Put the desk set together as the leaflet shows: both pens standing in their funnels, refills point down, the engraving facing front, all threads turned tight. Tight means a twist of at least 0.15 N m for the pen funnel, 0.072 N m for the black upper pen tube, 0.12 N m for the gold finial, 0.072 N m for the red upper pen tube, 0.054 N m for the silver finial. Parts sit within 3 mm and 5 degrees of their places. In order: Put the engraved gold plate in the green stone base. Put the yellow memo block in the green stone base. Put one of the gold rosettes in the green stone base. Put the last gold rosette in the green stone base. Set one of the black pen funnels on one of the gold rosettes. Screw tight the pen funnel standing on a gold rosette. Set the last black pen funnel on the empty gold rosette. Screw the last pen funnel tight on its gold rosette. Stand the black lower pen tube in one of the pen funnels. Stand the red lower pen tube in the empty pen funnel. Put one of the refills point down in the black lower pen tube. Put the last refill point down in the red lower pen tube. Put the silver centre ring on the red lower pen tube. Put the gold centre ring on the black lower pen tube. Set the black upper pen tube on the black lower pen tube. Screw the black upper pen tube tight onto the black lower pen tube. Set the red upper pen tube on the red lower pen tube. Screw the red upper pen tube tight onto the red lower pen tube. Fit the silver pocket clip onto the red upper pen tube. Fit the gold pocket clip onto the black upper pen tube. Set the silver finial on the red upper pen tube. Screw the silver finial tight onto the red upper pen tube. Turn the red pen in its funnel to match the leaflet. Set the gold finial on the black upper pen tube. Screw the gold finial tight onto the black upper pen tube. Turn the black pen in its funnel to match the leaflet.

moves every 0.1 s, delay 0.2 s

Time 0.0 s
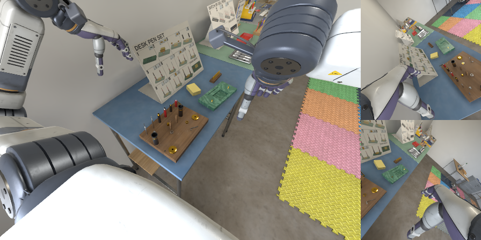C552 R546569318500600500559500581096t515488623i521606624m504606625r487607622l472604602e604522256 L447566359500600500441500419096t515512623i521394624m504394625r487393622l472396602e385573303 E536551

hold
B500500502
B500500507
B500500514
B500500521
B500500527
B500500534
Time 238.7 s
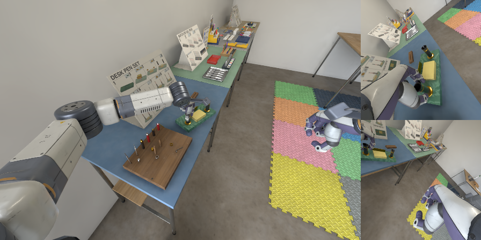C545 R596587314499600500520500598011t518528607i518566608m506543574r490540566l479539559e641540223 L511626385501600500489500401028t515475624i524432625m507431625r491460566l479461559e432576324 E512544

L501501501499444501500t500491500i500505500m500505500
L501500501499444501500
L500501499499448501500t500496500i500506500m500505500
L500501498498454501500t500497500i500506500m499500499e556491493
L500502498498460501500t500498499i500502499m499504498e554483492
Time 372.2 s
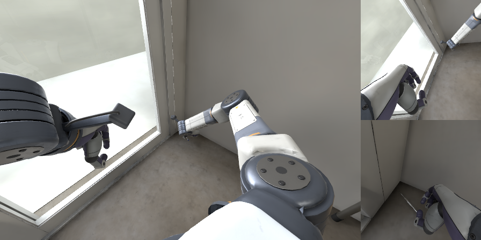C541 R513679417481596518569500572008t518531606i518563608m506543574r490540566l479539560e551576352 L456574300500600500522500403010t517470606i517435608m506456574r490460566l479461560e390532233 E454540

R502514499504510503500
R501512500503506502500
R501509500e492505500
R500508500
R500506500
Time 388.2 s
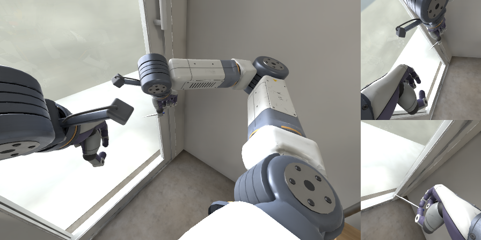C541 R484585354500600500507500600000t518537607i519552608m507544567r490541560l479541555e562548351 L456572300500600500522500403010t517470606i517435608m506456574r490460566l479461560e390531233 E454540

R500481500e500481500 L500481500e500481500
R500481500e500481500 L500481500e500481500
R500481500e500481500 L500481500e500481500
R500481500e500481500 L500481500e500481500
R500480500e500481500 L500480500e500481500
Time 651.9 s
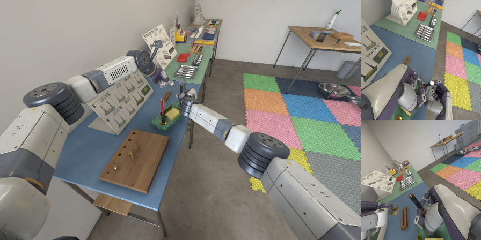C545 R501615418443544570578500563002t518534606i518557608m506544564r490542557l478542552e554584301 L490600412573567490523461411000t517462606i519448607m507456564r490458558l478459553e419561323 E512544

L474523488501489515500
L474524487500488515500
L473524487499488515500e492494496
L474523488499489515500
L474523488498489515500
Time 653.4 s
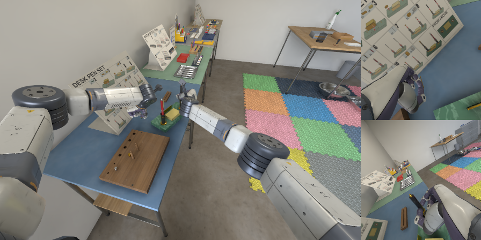C545 R501615418443544570578500563002t518534606i518557608m506544564r490542557l478542552e553585301 L446639393503600502585499448000t517462606i519448607m507456564r490458558l478459553e413562321 E512544

hold
hold
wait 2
L500501501500500501500
L500502501499500501500
L500505500
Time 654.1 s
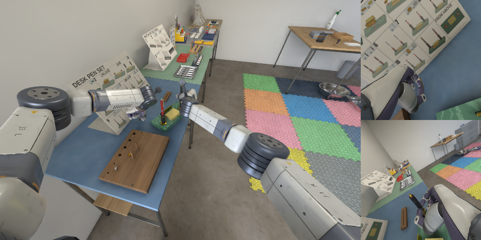C545 R501615418443544570578500563002t518534606i518557608m506544564r490542557l478542552e553585301 L445640392500600500586500449000t517462606i519448607m507456564r490458558l478459553e414563321 E512544

L500507500
L500507500
L500506500
L500504500
Lt501498499
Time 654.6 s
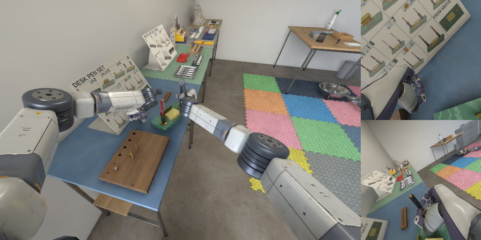C545 R501615418443544570578500563002t518534606i518557608m506544564r490542557l478542552e553585301 L445643392500600499586500449000t517462606i519448607m507456564r490458558l478459553e415565321 E512544

Lt500499500i500501500
Lt500501500i500499500
Lt500503500i500496500
Lt500506500i499494500
Lt500508501i499489500m500501504r500500502l501501502
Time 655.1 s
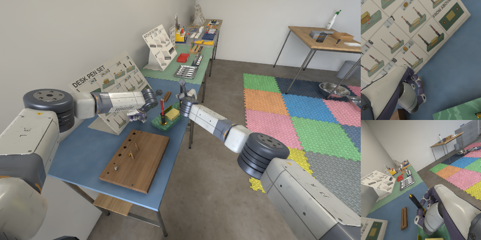C545 R501615418443544570578500563002t518534606i518557608m506544564r490542557l478542552e553585301 L445643392500600500586500449000t518462606i519447607m507456564r490458558l478459553e415565321 E512544

Rt499502499 Li499491500m500500506l500501504
Li499494500m499500506r500502506
Lm499500506l500500503
Lr500501505
Lm500500502l500500502
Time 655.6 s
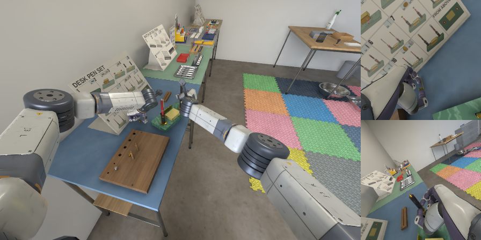C545 R501615418443544570578500563002t517534607i518557608m506544564r490542557l478542552e553585301 L445643392500600500586500449009t517470607i518436607m506456570r490459562l478460556e415565321 E512544

Lm500500502
Ll500500501
Lr500500501l501501501
Ll501501501
L500498500
L500488500
L500479500500501500500
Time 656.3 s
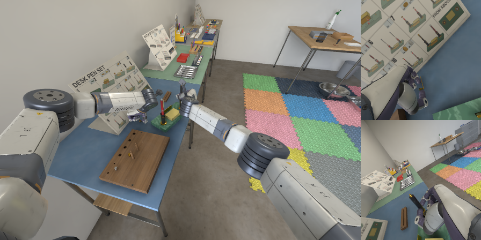C545 R501615418443544570578500563002t517534607i518557608m506544564r490542557l478542552e553585301 L445643392500600500586500449009t517471607i518436607m506457574r490460566l479461559e415565321 E512544

L499481501499507501500
L499488501497513502500
L500490501497517503500
L500489500497518503500e491489497
L500488500496518503500
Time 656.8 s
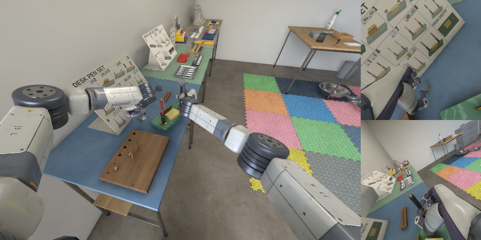C545 R501615418443544570578500563002t517534607i518557608m506544564r490542557l478542552e553585301 L445635393497600497579500438009t517471607i518436607m506457574r490460566l479461559e411560320 E512544

L500488500496519504500
L500489501497519504500
L500490500498518504500
L500491500498518504500
L500494500498518504500
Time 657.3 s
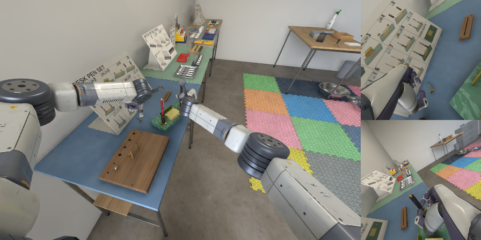C545 R501615418443544570578500563002t517534607i518557608m506544564r490542557l478542552e554584301 L444629393489599493553500415009t517471607i518436607m506457574r490460566l479461559e406555318 E512544

L500497500498518504500e492494495
L500498500499518505500
L501499500499518505500
L500502499499519505500
L500503500500519504500
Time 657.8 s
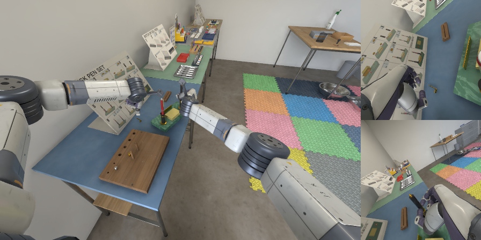C545 R501615418443544570578500563002t517534607i518557608m506544564r490542557l478542552e554584301 L444626393478597496521501402009t517471607i518436607m506457574r490460566l479461559e402553315 E512544

L500504500500518504500
L500506499500518505500e494499496
L501508499501518505500e494499496
L501509499501518504500e493500495
L500510499501518504500e493502495
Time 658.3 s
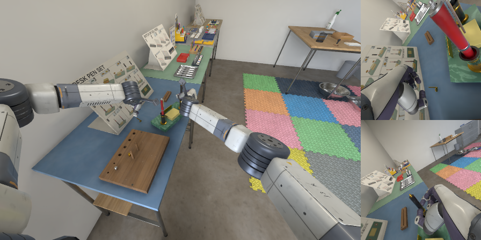C545 R501615418443544570578500563002t517534607i518557608m506544564r490542557l478542552e554584301 L444628393469595505486500401009t517471607i518436607m506457574r490460566l479461559e398553312 E512544

L500511499502518504500e493503495
L500511499502518504500
L500510499502516504500
L500508499502513503500
L500507499501509502500
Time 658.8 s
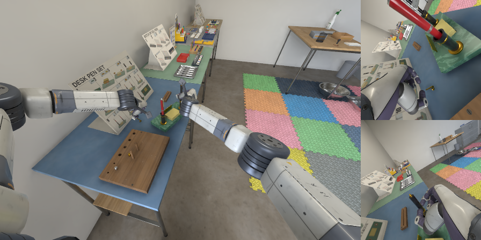C545 R501615418443544570578500563002t517534607i518557608m506544564r490542557l478542552e554584301 L444634393465592518454500411009t517471607i518436607m506457574r490460566l479461559e395554310 E512544

L500505499501506501500
L499503500500504500500
L500501500500501500500
hold
L501500500500500500500
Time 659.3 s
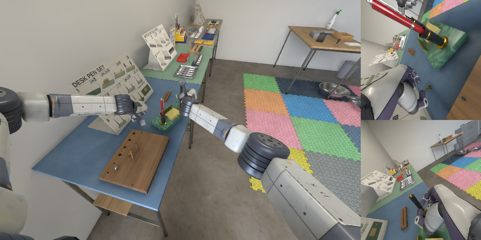C545 R501615418443544570578500563002t517534607i518557608m506544564r490542557l478542552e554584301 L444636392466591524443500418009t517471607i518436607m506457574r490460566l479461559e394555309 E512544

hold
L499500500
hold
hold
hold
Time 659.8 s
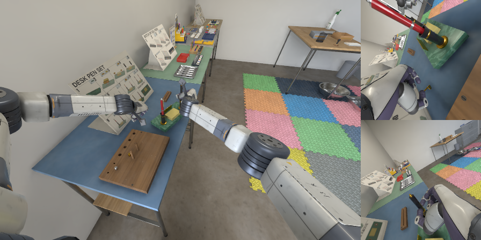C545 R501615418443544570578500563002t517534607i518557608m506544564r490542557l478542552e554584301 L444636392466591524443500418009t517471607i518436607m506457574r490460566l479461559e394555309 E512544

L500504500500501500500
L500507500500502500500
L501509499500502500500
L501509499500502500500
L500510500
L500511501
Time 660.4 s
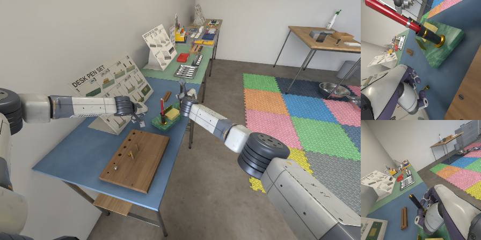C545 R501615418443544570578500563002t517534607i518557608m506544564r490542557l478542552e554584301 L444639392466591525441500419009t517471607i518436607m506457574r490460566l479461559e394557309 E512544

L500509500
L500507500
hold
L500501500
hold
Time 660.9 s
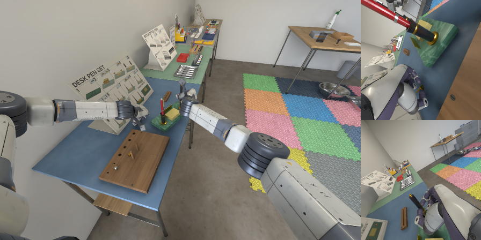C545 R501615418443544570578500563002t517534607i518557608m506544564r490542557l478542552e554584301 L444644392466591525440500420009t517471607i518436607m506457574r490460566l479461559e395559310 E512544

Lt500495499i500505500
hold
Li501505500
Lt500498500i501505500
Li501505500
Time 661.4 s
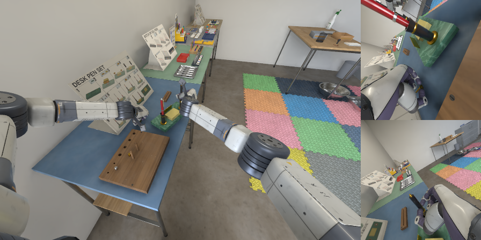C545 R501615418443544570578500563002t517534607i518557608m506544564r490542557l478542552e554584301 L444644392466591526440500420003t518466606i518440608m506457574r490460566l479461559e395559310 E512544

Lt500503500i500501499
Lt500500498i500502498m500499498r500500498l500500499
Lt501499498m500500497r500500497l500500497
Lt500497499i500503499m500500497
Lm500500497r500500497
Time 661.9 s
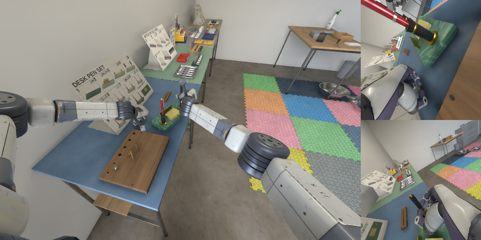C545 R501615418443544570578500563002t517534607i518557608m506544564r490542557l478542552e554584301 L444644392466591526440500420003t517467605i519442607m506457573r490460565l479461559e395559310 E512544

Lt500498500m500500497r500500497l501499498
Lm500500497l501499498
Lt500497499i500503499m500500497r499499497
L501496501l500499498
L501489501m500499498
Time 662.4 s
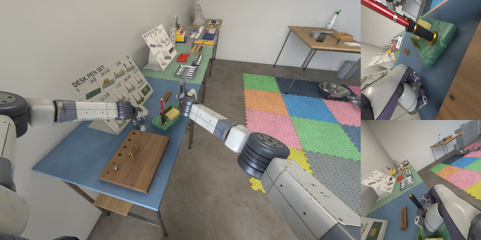C545 R501615418443544570578500563002t517534607i518557608m506544564r490542557l478542552e553584301 L444644392466591526440500420001t518466606i519443607m506457568r490460561l479460555e395559310 E512544

L503485502498499498500e501488502
L507486504495498494500
L511487508493497491500
L514486511491496488500
L517484512490495485500
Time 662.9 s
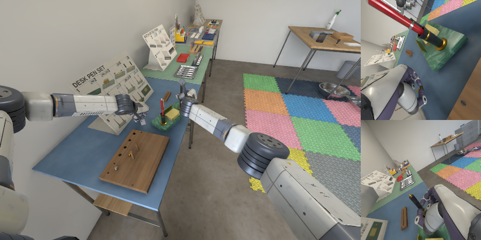C545 R501615418443544570578500563002t517534607i518557608m506544564r490542557l478542552e553585301 L447638394473594519442500418001t517466606i519443607m506456566r490459559l479459553e396554311 E512544

L518483513490495484500
L518483513490495484500
L518484512491494484500
L517484511491494484500
L517485511491495484500
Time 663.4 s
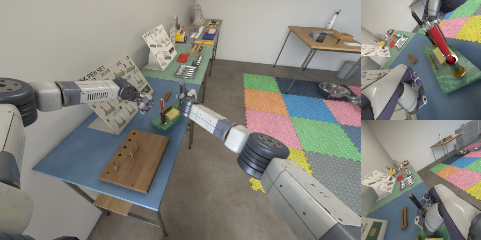C545 R501615418443544570578500563002t517534607i518557608m506544564r490542557l478542552e553585301 L456630400497600502450500414001t517466606i519444607m506456566r490459559l479459553e401553314 E512544

L517485512492495484500
Rt501502499i501496498 L517485512492495484500
L517485511492495484500
L517486511493494483500
L516486512493494483500
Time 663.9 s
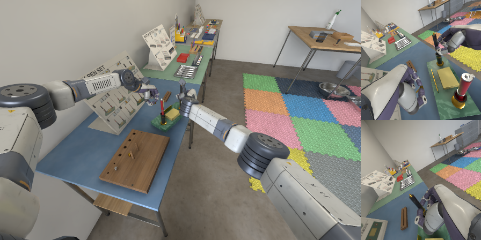C545 R501615418443544570578500563002t518533607i519557608m506544564r490542557l478542552e553585301 L468620406530594486459500409001t517466606i519444607m506456566r490459559l479459553e408560318 E512544

L517486512493495483500
L517486511494495483500e515507506
L517486511494495483500
L517486511494494483500
L518487510495494483500
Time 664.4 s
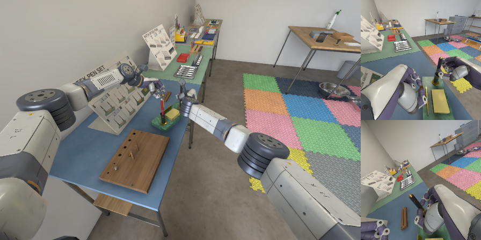C545 R501615418443544570578500563002t518533607i519557608m506544564r490542557l478542552e553585301 L478612412559578480469500405001t517466606i519444607m506456566r490459559l479459553e416565322 E512544

L517486511495495483500
L517486511495495483500
L516488509496495484500e515515502
L514491508497495486500e513515501
L510493506498496489500e511511502
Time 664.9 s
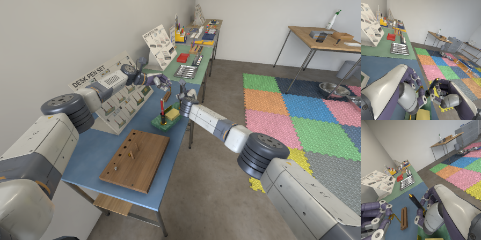C545 R501615418443544570578500563002t518533607i519557608m506544564r490542557l478542552e553585301 L488603417582554481478499403001t517466606i519444607m506456566r490459559l479459553e425571324 E512544

L508494504499498492500e508505501
L504497503499499496500e507503501
Le504500501
hold
hold
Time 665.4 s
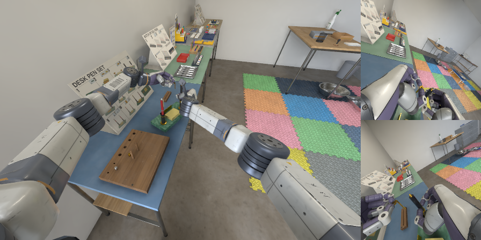C545 R501615418443544570578500563002t518533607i519557608m506544564r490542557l478542552e553584301 L492601420589543483481499402001t517466606i519444607m506456566r490459559l479459553e429574324 E512544

hold
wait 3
L506498499499500499500
L511496499498500499500
L516496499
L517496498499500500500
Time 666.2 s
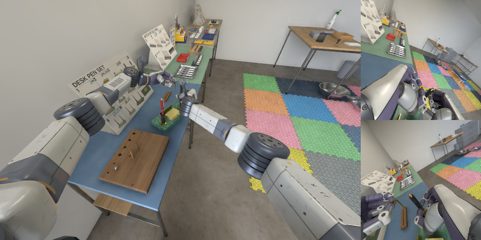C545 R501615418443544570578500563002t518533607i519557608m506544564r490542557l478542552e554584301 L494600419589542482481498402001t517466606i519444607m506456566r490459559l479459553e430574324 E512544

L517498497
L515499496
L509502495
L502503495
L498502497
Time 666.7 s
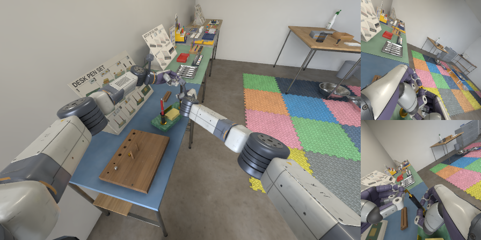C545 R501615418443544570578500563002t518533607i519557608m506544564r490542557l478542552e553584301 L502599418589541482481497402001t517466606i519444607m506456566r490459559l479459553e430574324 E512544

hold
L500500500
L501500500499500500500
L500500500
Lt501496498i500502500
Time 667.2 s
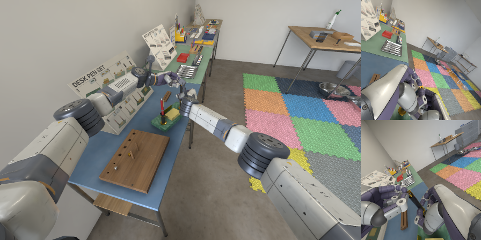C545 R501615418443544570578500563002t518533607i519557608m506544564r490542557l478542552e554584301 L502599417589541482481497402001t517466606i519444607m506456566r490459559l479459553e429575324 E512544

hold
hold
L500500500499500499500i501504498
L500501500497500499500
L500501500497500500500
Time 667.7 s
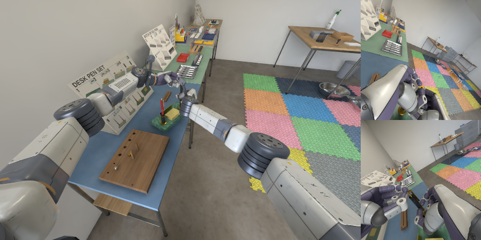C545 R501615418443544570578500563002t518533607i519557608m506544564r490542557l478542552e554584301 L502599417589541481481496402001t518465606i518443609m506456566r490459559l479459553e429575324 E512544

L500501500498500500500
hold
L500502500
L500502500
L500503500
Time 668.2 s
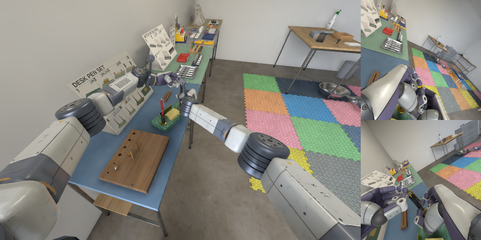C545 R501615418443544570578500563002t518533607i519557608m506544564r490542557l478542552e554584301 L502600417590540480481493402001t518465606i519443608m506456566r490459559l479459553e430574324 E512544

hold
L500502500
hold
hold
hold
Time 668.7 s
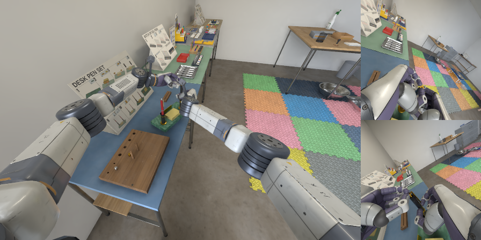C545 R501615418443544570578500563002t518533607i519557608m506544564r490542557l478542552e554584301 L502601417590540480481493402001t518465606i519443608m506456566r490459559l479459553e430575324 E512544

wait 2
L500501500
L500502500t500498499i500503498
Lt500499500i500501500
Lt500501500i500499500
Lt500503500i500496500
Lt500506500i500494500
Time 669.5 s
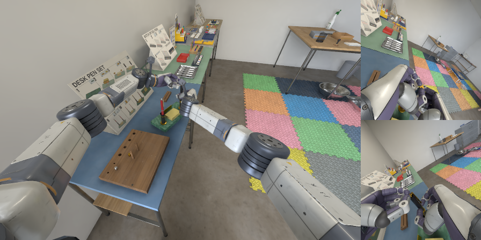C545 R501615418443544570578500563002t518533607i519557608m506544564r490542557l478542552e554584301 L502601417590540480481493402001t518465606i518443609m506456566r490459559l479459553e430575324 E512544

Li499492499m500501504r500500502l500500502
Lm500501505
Lm500500506
Lm500500504r500500502l500500502
Lm500500503r500500502
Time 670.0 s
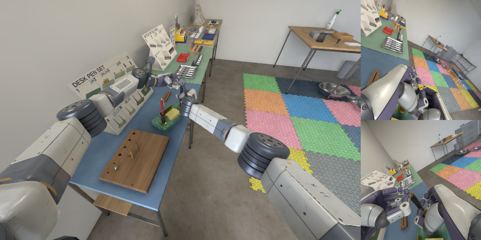C545 R501615418443544570578500563002t518533607i519557608m506544564r490542557l478542552e554584301 L502601417590540480481493402010t518471606i518435608m506457570r490459561l478459555e430575324 E512544

Lr500500502
Lr500500502l500500502
Lr500500502
Ri500497499 Lr500500502
Rt500501500i500499500 Ll501501501
Rt500499500i500501500 Lr500501501
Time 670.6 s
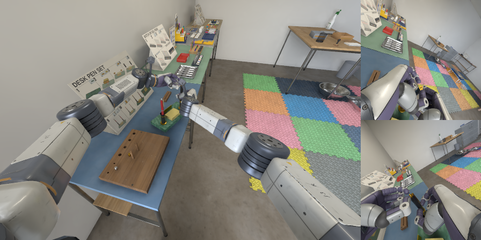C545 R501615418443544570578500563002t518533607i519557608m506544564r490542557l478542552e554584301 L502601417590540480481493402011t518471606i518434607m506457574r490459564l478459558e430575324 E512544

Rt500496501i500503500
Rt500494500i500505499 Ll500501501
Rt499489500i499512499m500499504r500499504l500499502
Rt499494499i499509499m500499507l501497503
Rt499498499i499506500m500499507l500499503
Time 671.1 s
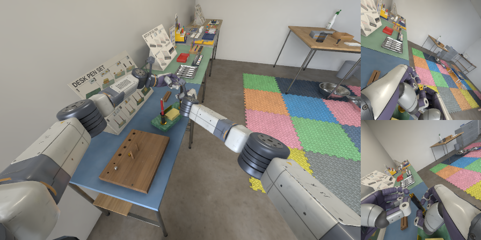C545 R501615418443544570578500563009t518529607i519561608m506544564r490542557l478542552e553584301 L502601417590540480481493402011t518471606i518434607m506457574r490460566l478461559e430575324 E512544

Rm500500506r500500502
Rr500500502l500500502 Ll501500500
hold
Rr500500502
Rr499500502l500500502
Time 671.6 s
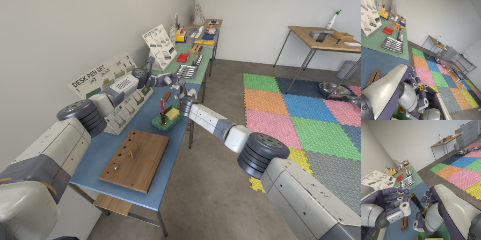C545 R501615418443544570578500563016t517525606i517569607m506543574r490541562l479540556e553584301 L502601417590540480481493402011t518471606i518434607m506457574r490460566l479461560e430575324 E512544

R501500499 L499498500
R506496493r500500502l500500502 L494491502
R512492485501499500500 L488483501500499501500
R515492476502498501500r500499501e544506495 L486484493500497503500
R515495470502497502500r500499501l501500501e547508491 L485490482501495506500
R515497465503495504500e548512486 L484496472502492509500
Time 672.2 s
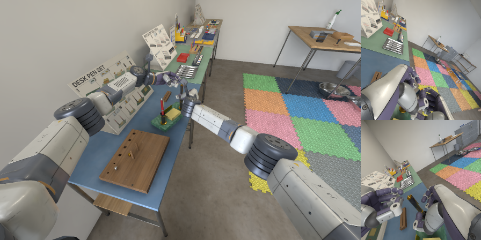C545 R504613413443543570577500563016t517525606i517569607m506543574r490541565l478539559e566586299 L498597417589541481483493402011t518471606i518434607m506457574r490460566l479461560e424572323 E512544

R515499460504494504500e548518479 L483499466502490511500e444465479
R515499461505494504500e540524475 L485501464501490510500e457456481
R513499468504495504500e529526474 L488501468500492508500e472456484
R510500474503496504500e520526475 L490501474500493508500e484456488
R509501477503496503500e516525476 L489502476499493508500e489461489
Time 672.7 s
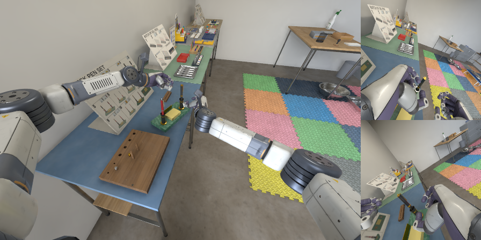C545 R512611396436536568572500569016t517525606i517569607m506543574r490540566l479539560e585594291 L491596403584554496499494400011t518471606i518434607m506457574r490460566l479461560e402559315 E512544

R509500479503497503500e513521477 L489503475499493508500e487476487
R508499481502497502500e512515481 L489502474499493508500e485491487
R506500483502497502500e512509485 L489501476499493507500e484499487
R506501485502498502500e512506487 L487501472499492509500e483501485
R506500486502498502500e511504488 L485502465498490512500e483500484
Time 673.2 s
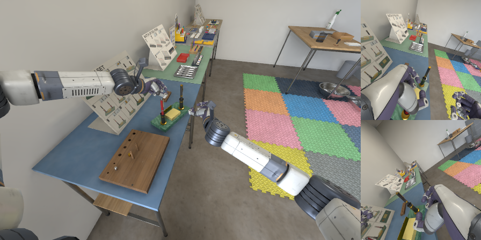C545 R517611382429529564567500574016t517525606i517569607m506543574r490540566l479539560e595606278 L484597388574567507514494401011t518471606i518434607m506457574r490460566l479461560e391543306 E512544

R504500489e508502492 L483501460498488513500e485498484
L482501459498488513500e489495487
L482502459496488513500e492494490
L482503460495488513500e495493493
L482503459494488513500e499491496
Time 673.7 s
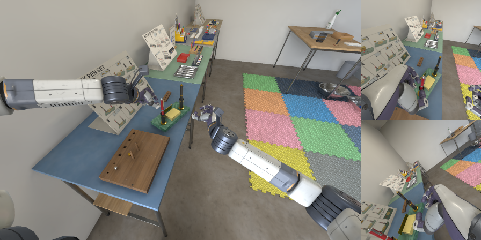C545 R519610377427526563566500575016t517525606i517569607m506543574r490540566l479539560e599607275 L474598369556581518535497406011t518471606i518434607m506457574r490460566l479461560e384542299 E512544

L483503458494488513500
L483503459493488512500
L482504460492488512500
L484504464492488512500e509488507
L487504469491488512500e516486512
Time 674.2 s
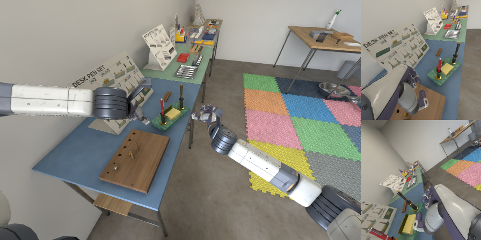C545 R519611377427526563566500575016t517525606i517569607m506543574r490540566l479539560e599607274 L465599349535591520554498416011t518471606i518434607m506457574r490460566l479461560e383539297 E512544

L489507473491488511500e518487514
L490512475491488510500e519494516
L491520479491489510500e519498518
L493529483490490509500
L496530490492491507500
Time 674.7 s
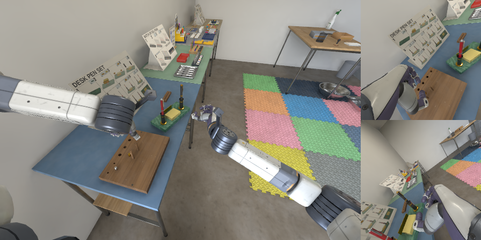C545 R519611377427526563566500575016t517525606i517569607m506543574r490540566l479539560e599607274 L457603332513598513572499431011t518471606i518434607m506457574r490460566l479461560e389534302 E512544

L499526496493493505500
L501517499496496503500
L500507499498498502500
L500501500
hold
